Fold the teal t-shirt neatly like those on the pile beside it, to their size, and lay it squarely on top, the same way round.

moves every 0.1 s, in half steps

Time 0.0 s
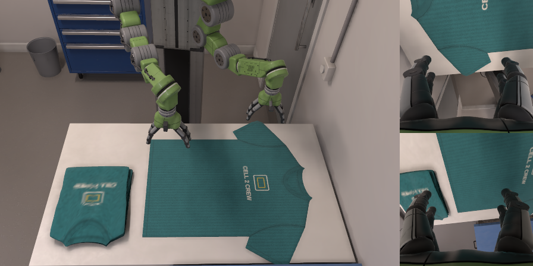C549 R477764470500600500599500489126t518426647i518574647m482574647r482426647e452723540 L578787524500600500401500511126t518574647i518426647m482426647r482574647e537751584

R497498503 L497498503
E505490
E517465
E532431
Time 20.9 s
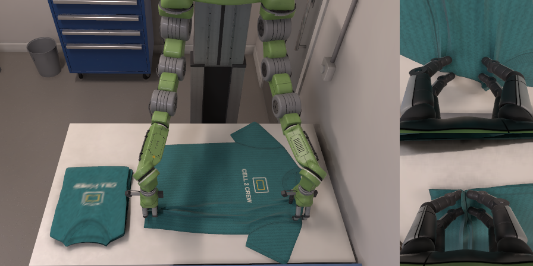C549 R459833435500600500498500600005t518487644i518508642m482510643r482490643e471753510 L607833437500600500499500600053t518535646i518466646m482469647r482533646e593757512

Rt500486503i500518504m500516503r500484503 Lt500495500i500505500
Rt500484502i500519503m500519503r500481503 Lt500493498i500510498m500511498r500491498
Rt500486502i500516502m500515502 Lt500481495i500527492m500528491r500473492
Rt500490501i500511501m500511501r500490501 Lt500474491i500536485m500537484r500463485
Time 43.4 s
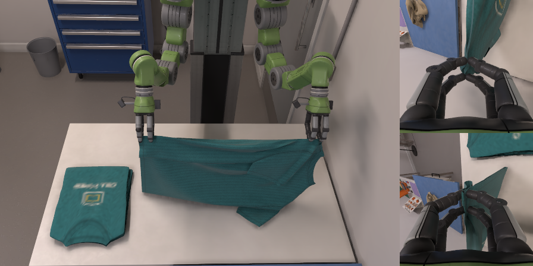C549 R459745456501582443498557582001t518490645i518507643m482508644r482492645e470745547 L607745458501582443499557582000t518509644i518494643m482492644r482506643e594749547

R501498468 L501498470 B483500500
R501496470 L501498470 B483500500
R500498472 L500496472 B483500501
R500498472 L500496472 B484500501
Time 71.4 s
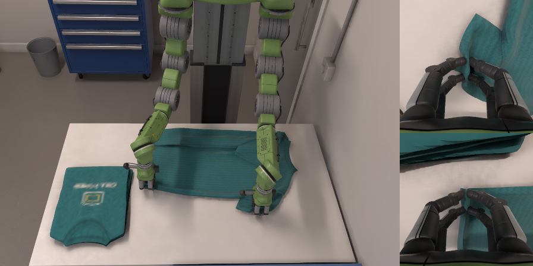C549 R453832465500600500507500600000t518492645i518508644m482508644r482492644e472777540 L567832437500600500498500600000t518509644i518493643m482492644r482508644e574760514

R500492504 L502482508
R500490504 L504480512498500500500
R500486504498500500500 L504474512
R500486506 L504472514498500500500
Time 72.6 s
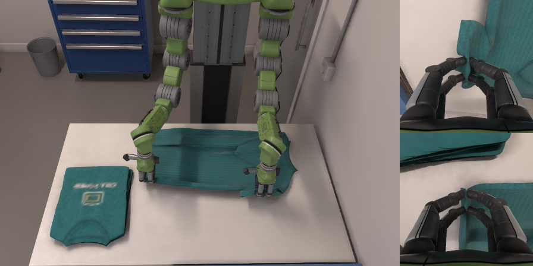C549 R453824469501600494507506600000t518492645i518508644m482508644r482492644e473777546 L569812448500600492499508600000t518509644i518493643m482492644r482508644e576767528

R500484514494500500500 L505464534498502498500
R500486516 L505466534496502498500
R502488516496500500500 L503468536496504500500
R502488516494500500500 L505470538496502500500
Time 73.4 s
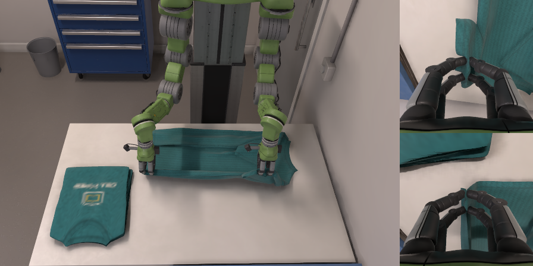C549 R453819475501599486507514599000t518492645i518507644m482508644r482492644e474779554 L571799463500599485503515599000t518509644i518493643m482492644r482508644e577769542

R502490520494500500500 L503474544496502500500
R502490520494500500500 L503476546496502500500
R502492520494500500500e504504512 L503480546496502500500t500471481e503492544
R500494518e506508520 L503486546496502498500e503492548
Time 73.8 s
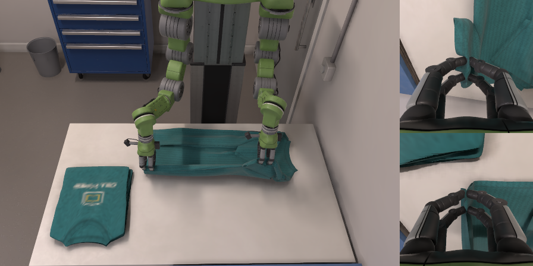C549 R453817479501598482507518598000t518492645i518507644m482508644r482492644e476780560 L571794472500598481504519598000t519509644i518493643m482492644r482508644e578769552

R500496518496500500500e506506520 L503490544496502498500e503498546
R502498518494500500500e508506522 L503496544496502500500e503506544
R502500516494500500500e508506522 L501502544496502500500e503510544
R500502516494500500500e508506520 L503508544e503514546
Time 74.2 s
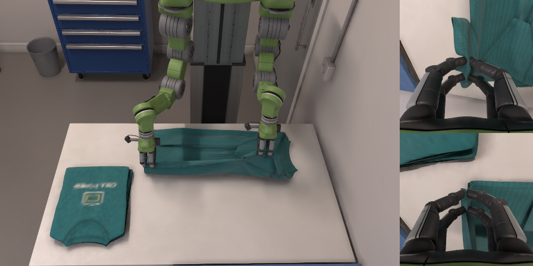C549 R454817482501598478507522597000t518492645i518507644m482508644r482492644e477782564 L572793481500597478506522597000t519509644i518493643m482492644r482508644e578770562

R500504516e506504522 L503514544498502500500e503514546
R502506516496498500500 L503520546496502500500
R502506516494498502500 L501524546
R500508514494500502500 L501526544498502498500
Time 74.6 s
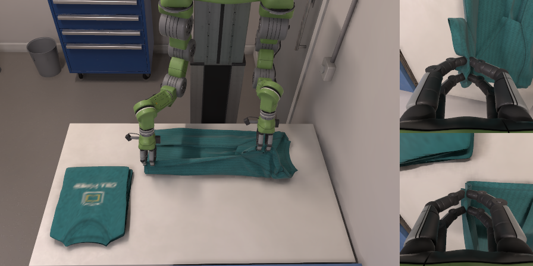C549 R454818485501597475506525597000t518492645i518507644m482508644r482492644e478783569 L572797490500597475507525597000t519509644i518493643m482492644r482508644e580773573

R500508514494500500500 L501528542496502498500
R500508512 L501528542
R500508514496498500500 L501528542498502500500
R502510514494498500500m500460470 L501528540496502500500i500539470
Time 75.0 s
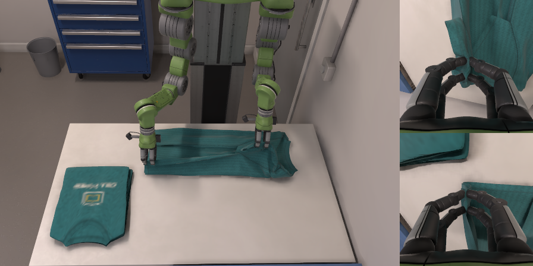C549 R454820487501596472505528596000t518492645i518507643m482508643r482492644e480784573 L573802499501596473508527596000t519509644i518493643m482492644r482508644e581777584

R502508512 L503530538
R500508510496500502500 L503530536498502500500
R500510510496500502500 L501532536498502500500
R502510510496498500500 L501534534
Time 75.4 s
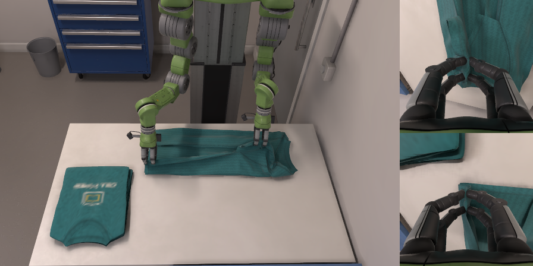C549 R454822489500595469505531595000t518492645i518507643m482508644r482492644e481785577 L573809506500596471509529595000t519509644i518493643m482492644r482508644e582780594

R500510510496498500500 L501534534498502498500
R500510510496498500500 L501534532496502498500
R500510508496500500500 L502532530
R502510508496500500500 L502528528r500459469
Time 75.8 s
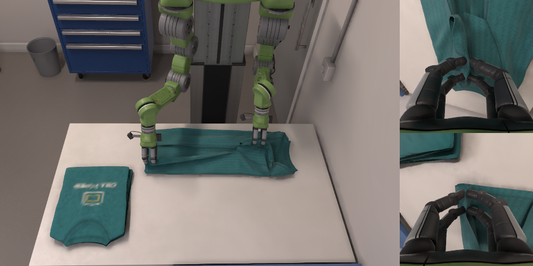C549 R454824491501594466504534594000t518492645i518507643m482508643r482492644e483785580 L573816513501595469510530595000t519509644i518493643m482492644r482508644e584780604

R500510506496500500500 L502526524
R500508506496500500500 L500524520500502500500
R500506504496500500500 L500520516
R500506504 L500516514
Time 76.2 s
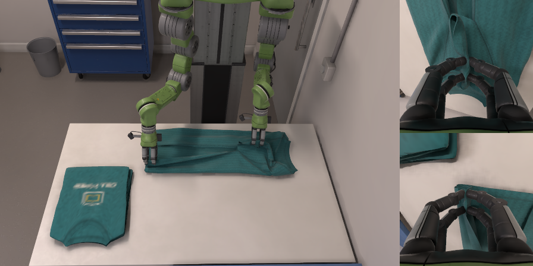C549 R454826492501593464504536593000t518492645i518507643m482508643r482492644e484786583 L573821517501595469511531595000t519509644i518493643m482492644r482508644e586779610

R500506504498500500500 L502514512500502500500
R500506502 L502510510
R500504502498500500500 L502506506
L500504504
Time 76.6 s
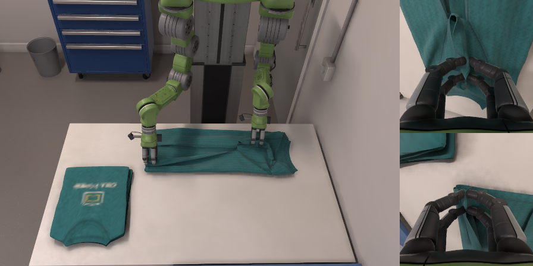C549 R454828492501593463503537593000t518492645i518507643m482508643r482492644e484786584 L573824519500595469512530594000t519509644i518493643m482492644r482508644e586779613

hold
hold
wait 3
R500500500 L502500500
L502500498
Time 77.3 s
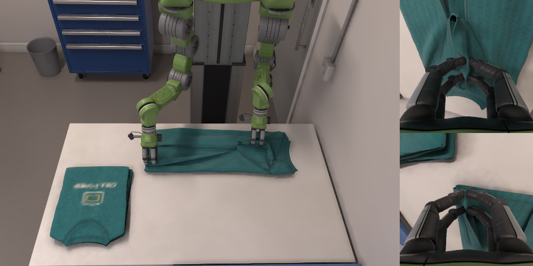C549 R454828492501593462503537593000t518492645i518507643m482508643r482492644e485786584 L573824519500595469512530595000t519509644i518493643m482492644r482508644e586779613

R500500500
L500500500
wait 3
R500498500 L500498500
L500496500
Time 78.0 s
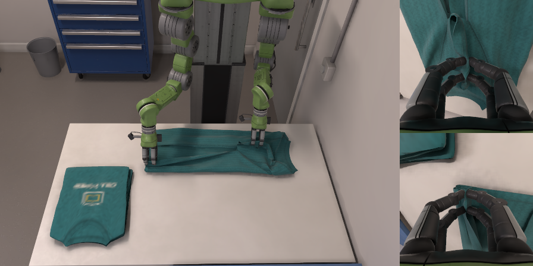C549 R454828492501593463503537593000t518492645i518507643m482508643r482492644e484786584 L573824519501595469512530595000t519509644i518493643m482492644r482508644e586779612

R500496498502500500500 L500492496
R500492498 L502486494
R500490498504500500500 L500482490
R500488498506500500500 L500478488502498500500
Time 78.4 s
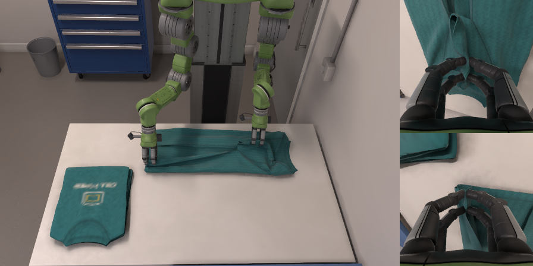C549 R454826492501594465503535594000t518492645i518507643m482508643r482492644e484786582 L573821517500595469512530595000t519509644i518493643m482492644r482508644e585779611

R500486496506500500500 L500476484
R500484494506500502500 L500472480
R500486492508500500500 L500470480502500500500
R500488494508500500500 L500470478504498500500
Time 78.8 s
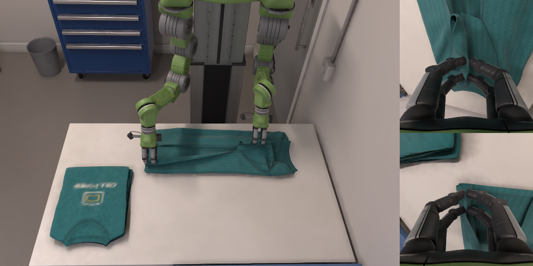C549 R454823490501595470503530595000t518492645i518507643m482508644r482492644e482785578 L573815513501596471511529595000t519509644i518493643m482492644r482508644e584780604

R500486494508500500500 L500470476504498500500
R500488494506500500500 L500470476504498500500
R498488492506500500500 L500470474504498500500
R500490494506502500500 L500470474506498500500
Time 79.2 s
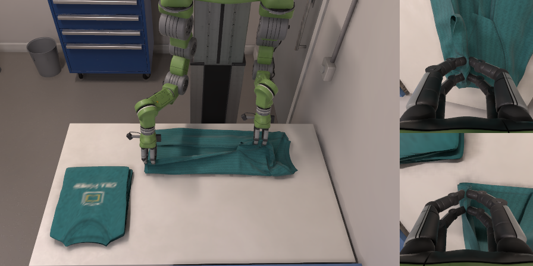C549 R454821489501597474503525597000t518492645i518507643m482508644r482492644e480784574 L573809507501597474509526596000t519509644i518493643m482492644r482508644e582780595

R500488492506502500500 L500470472506498500500
R500490492506500500500 L498470472504498500500
R500492492506500500500 L498472470504498502500
R500492492506500500500 L500474470506498502500
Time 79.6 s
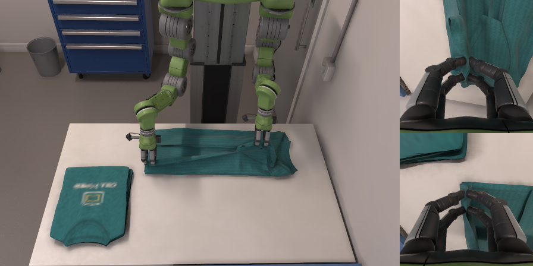C549 R454820487500598478504522598000t518492645i518507643m482508644r482492644e479783570 L573804502501597478508522597000t519509644i518493643m482492644r482508644e581777584

R500492492504502500500 L500476470506498500500
R500494492504502500500 L500478470504500500500
R500496490506500500500 L501482468504500500500
R500498490506500500500e496498484 L501484468504498500500e497470460
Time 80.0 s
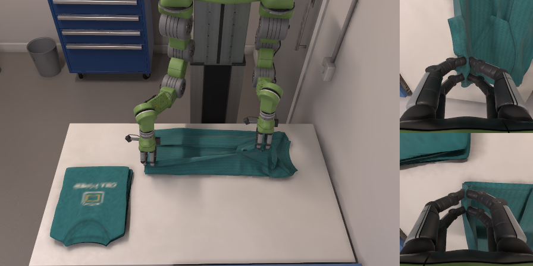C549 R454819485500598483505517598000t518492645i518507643m482508644r482492644e477781565 L573799494500598483507517598000t519509644i518493643m482492644r482508644e580774574

R500500490506500500500 L499484466506498500500
R500500488506500500500 L499486466506498500500
R498504486506500500500 L499488464504498500500
R500506486506500500500 L501488462504500500500
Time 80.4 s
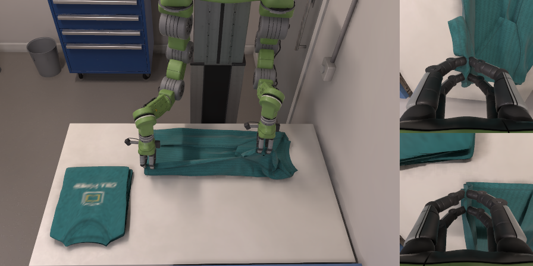C549 R453820482500599487505513599000t518492645i518507643m482508644r482492644e476780561 L573797486501599487506513599000t519509644i518493643m482492644r482508644e579768565

R500506486506500500500 L501490464506500500500
R500506484506500500500 L501492464506498500500
R500508484504500500500 L501496464504498500500
R500510484504500500500 L501502466504500500500
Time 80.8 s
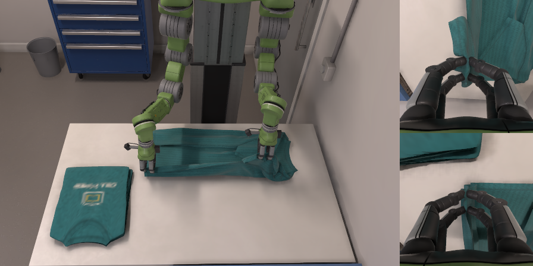C549 R453822478500600491505509600000t518492645i518507643m482508644r482492644e475779556 L573796478501600492505508600000t519509644i518493643m482492644r482508644e578764555

R500512482506500500500e496500486 L501510466504500502500e499492462
R500514480e494496472 L501518466504500502500e499498464
R502514484504500500500 L500520472504500500500e499502466
R502510490504500500500 L500514480e498502474
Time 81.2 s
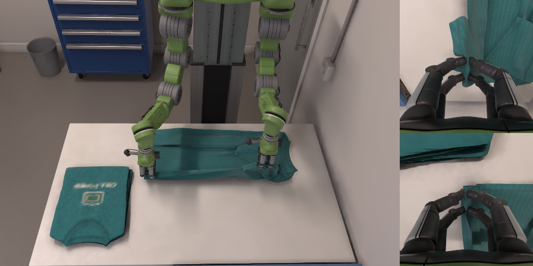C549 R454825474500600495505505600000t518492645i518507643m482508644r482492644e474779551 L572800471500600496505504600000t519509644i518493643m482492644r482508644e578763547

R500504494 L500508492500500500500r500459468e500500488
R500502502
R502496508496500500500 L502500514496500500500
R502490512492500500500 L502496524492500500500
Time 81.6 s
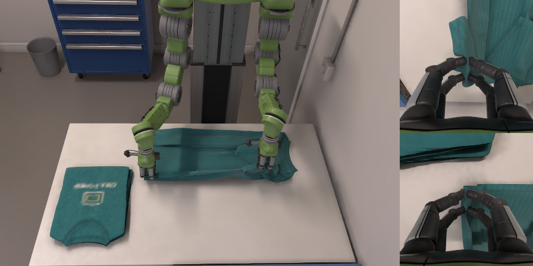C549 R454825474500600494505506600000t518492645i518507643m482508644r482492644e474779550 L573801472500600494505506600000t519509644i518493643m482492644r482508644e578764547

R500488516492500500500 L501494534490500500500
R500488518492500500500 L503494538490500500500
R500494518492500500500 L503498538492502500500
R500498514490500500500 L501504536492502500500
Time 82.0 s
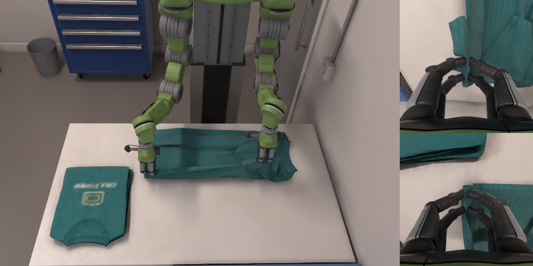C549 R453823478500599488505512599000t518492645i518507643m482508644r482492644e475781556 L573800479500599487506513599000t519509644i518493643m482492644r482508644e578768557

R500500514490500500500 L501510536492502500500
R502500514490500500500 L501514538490502500500
R502502514490500500500 L501518540490502498500
R500502514490500500500 L501520540490502498500
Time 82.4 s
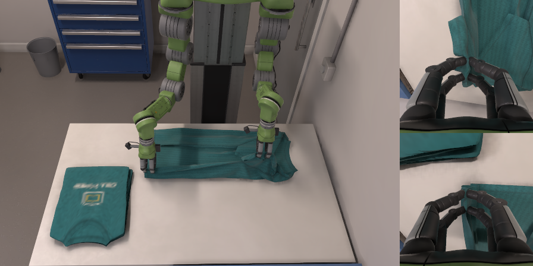C549 R454824480501598481505519598000t518492645i518507643m482508644r482492644e476783562 L573803487501598480507520598000t519509644i518493643m482492644r482508644e579773568

R500500514490500500500 L503520538492502500500
R502502512490500500500 L503522536492502500500
R502504512492500500500 L501522534494502500500
R502502510494500500500 L501524532494502500500
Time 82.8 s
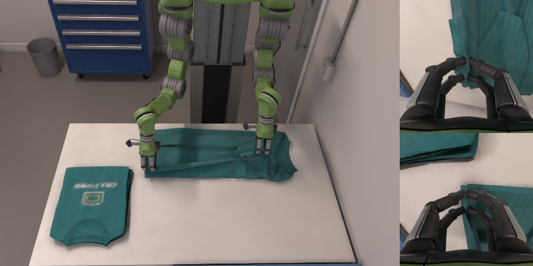C549 R454824482501597474505525597000t518492645i518507643m482508644r482492644e478785568 L573808494500597475509525596000t519509644i518493643m482492644r482508644e580777579

R500502510494500500500 L501524532496502500500
R500506510494498500500 L502526530496502500500
R500506510494498502500 L502528530494500498500
R502506510494500502500 L502528530494500498500
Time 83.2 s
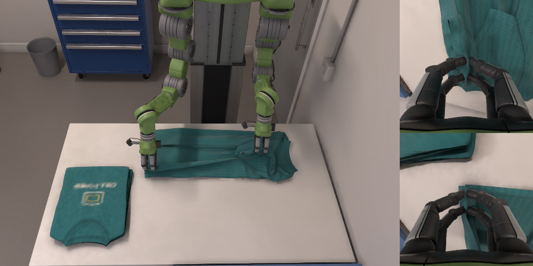C549 R454826484500596471504529596000t518492645i518507643m482508644r482492644e479786571 L574814500501596471509529595000t519509644i518493643m482492644r482508644e581780589

R502506510492500500500 L502528530496502500500
R500506510492498500500 L502528528496502500500
R500506510494498500500 L502528526494502500500
R502506508494500500500 L502526524
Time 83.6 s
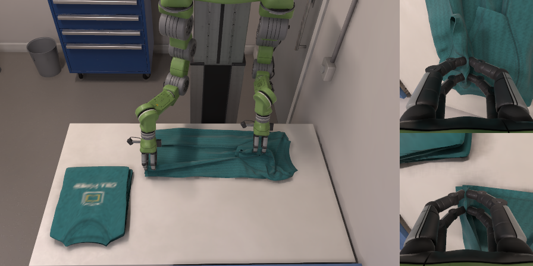C549 R454827485501594466503534594000t518492645i518507643m482508644r482492644e481786576 L574820505501595468511532594000t519509644i518493643m482492644r482508644e583781598

R500506506494500500500 L502524520496502500500
R500506506494500500500 L502520516
R500504506 L500516514
R500502504498500500500 L500512512498500500500
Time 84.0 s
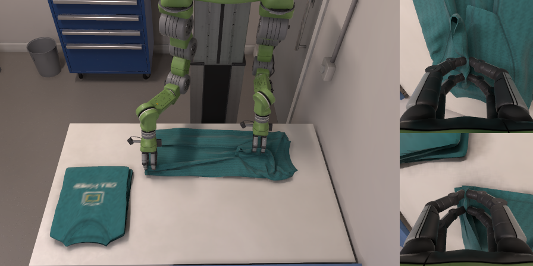C549 R454828486501593463503537593000t518492645i518507643m482508644r482492645e482787578 L574824508501594467511533594000t519509644i518493643m482492644r482508644e583781603

R500502502498500500500 L500508508
R500502502 L500504504498502500500
L502502502
hold
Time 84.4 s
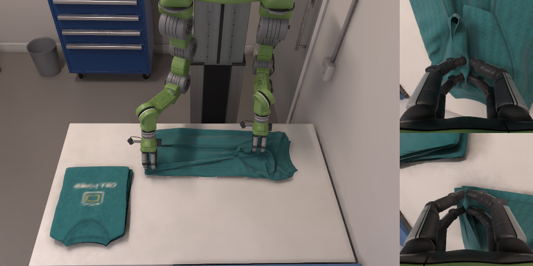C549 R454829486501593463503537593000t518492645i518507643m482507644r482492645e482787579 L574825509500594466512534593000t519509644i518493643m482492644r482508644e584780605

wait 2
L500500502
R500500502 L500500506
L500500506
R500500504t500528482i500463474m500463473r500539471 L500502506t500472482i500537473m500539471r500460471
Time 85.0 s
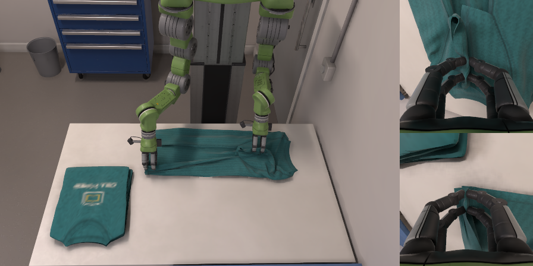C549 R454829486501593463503537593000t518492645i518507643m482507644r482492645e482787579 L574825509500594466512534593000t519509644i518493643m482492644r482508644e584780606

R500500506t500524485i500468479m500467479r500535477 L500504506t500474484i500535476m500537474r500463474
R500498506502500500500t500522487i500470482m500470482r500532480 L500504508502500500500t500475485i500533477m500535476r500465476
R500498506504500500500t500517491i500478488m500477488r500525486 L500502508t500481490i500526485m500528484r500472484
R500498506t500503498i500494498m500494498r500508497 L502500508502500500500t500496498i500507497m500509496r500492496
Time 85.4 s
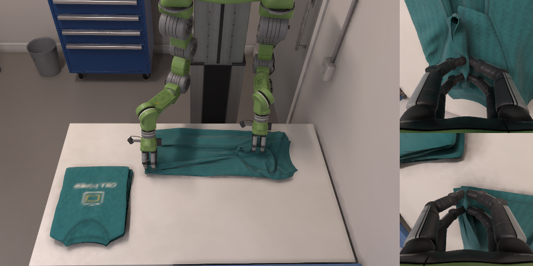C549 R454829488501593464503536593000t518491645i518507644m482508644r482491645e482787579 L574826511500594467512533594001t519509645i518493644m482491645r482508644e584780607

R500498508504500500500t500493501i500508502m500507502r500494501 L502500508t500506502i500493503m500494502r500506502
R500498508t500493502i500508503m500508503r500493502 L500500506502500500500t500507502i500491503m500492502r500508502
R500500508504500500500t500490502i500514503m500513503r500488502 L500502506504500500500t500510502i500486503m500488502r500512502
R502500508t500496501i500506502m500506501r500494501 L500500508t500504501i500494501m500494501r500506501
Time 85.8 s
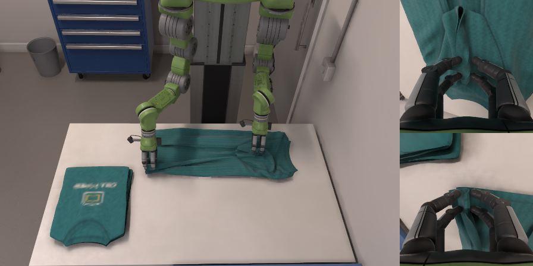C549 R454829489501594467503533594019t518482647i518518647m482518647r482483647e482787579 L574826512500595469512531594020t519518647i518482647m482482647r482518647e584780607

R502500506504500500500t500494500i500507500m500506500r500493500 L500500508502500498500t500505500i500494500m500494500r500506500
R500498506t500499500i500501500m500501500r500498500 L500500508t500502500i500498500m500498500r500502500
R500498508504500500500t500495500i500505500m500506500r500495500 L500502506502500500500t500506500i500494500m500495500r500505500
R500498508t500498500i500502500m500502500r500498500 L500500506t500502500i500498500m500498500r500502500
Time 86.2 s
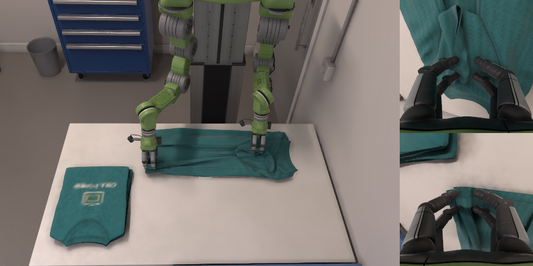C549 R454828491501595469503531595028t518478647i518522647m482522647r482478647e482786579 L574827514501595470512530595030t519523647i518477647m482478647r482522647e584779608

R500500508504500500500t500494500i500507500m500506500r500494500 L500500508504500500500t500506500i500494500m500494500r500506500
R500500508t500499500i500502500m500501500r500498500 L500500508t500502500i500498500m500498500r500502500
R500498506504500500500t500494500i500506500m500506500r500494500 L500502506502500500500t500506500i500494500m500494500r500507500
R500498506i500505500m500505500r500495500 L502500508502498500500m500495500
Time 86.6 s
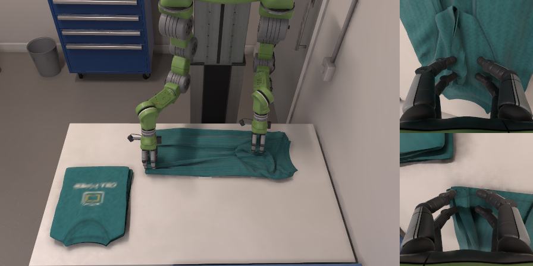C549 R454828492501596471503529596036t518474647i518526647m482525647r482474647e482786579 L574827515501596471512528595037t519527647i518474647m482474647r482526647e585779608

R500496508506500500500 L502498510506498502500
R502496512510500500500 L502496510508496502500
R500492512510500500500 L502492510510496502500
R500488510510500500500 L502490512510496500500
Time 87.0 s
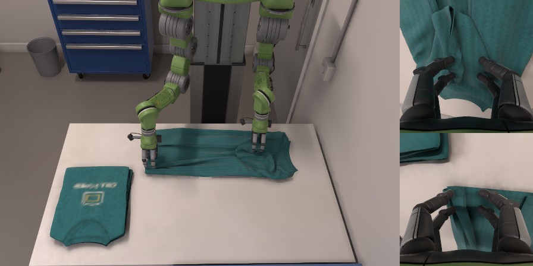C549 R454828494501597476503524597044t518470647i518530647m482530647r482470647e482785578 L574826517500597477510523597044t519530647i518470647m482470647r482530647e584779607

R500484512510500500500 L504486512510496500500
R500482512510500500500 L506482512510496500500
R500478512510500500500 L508476512510494502500
R500474510510500500500 L508474512510494502500
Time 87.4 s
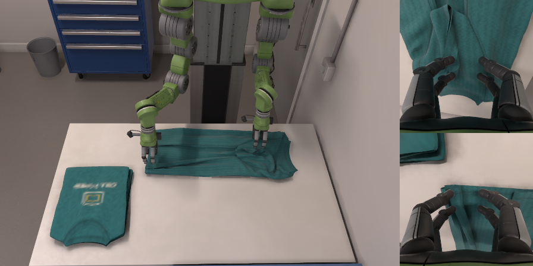C549 R454823497501599484503516599044t518470647i518530647m482530647r482470647e481784575 L575821520500599484506516599044t519530647i518470647m482470647r482530647e583778605

R500470508510500500500e496494490 L508472508510494500500e494482486
R500466504510500500500 L510468504510496500500
R500462500510500500500 L512462502510496500500
R502460502510500500500 L514460502510496500500
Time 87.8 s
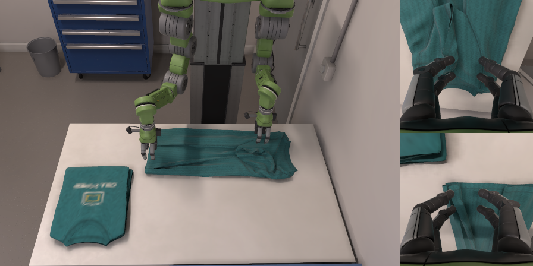C549 R453816498500600491504509600044t518470647i518530647m482530647r482470647e479781571 L577814521500600491502509600044t519530647i518470647m482470647r482530647e581774601

R502456502510500500500 L514456502508494500500
R500456502510500500500 L516456502510494500500
R500458504510500500500 L516458502510496500500
R500460502510500500500 L516460502510496500500
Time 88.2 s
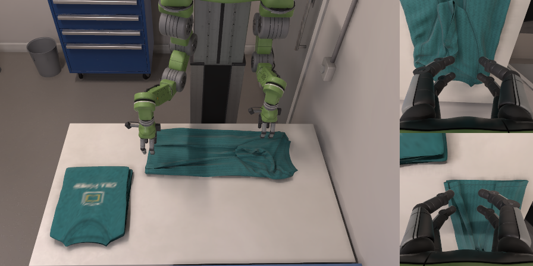C549 R454807498500600498504502600044t518470647i518530647m482530647r482470647e478773567 L581805521500600498499502600044t519530647i518470647m482470647r482530647e580768596

R500474502 L510474502
R500490502
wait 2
L502500502
hold
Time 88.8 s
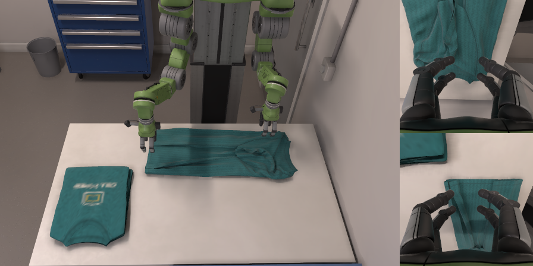C549 R454805498500600500504500600044t518470647i518530647m482530647r482470647e477770566 L582803522500600500498500600044t519530647i518470647m482470647r482530647e580765595

L500500496
L498500490
L498500480
L499500468
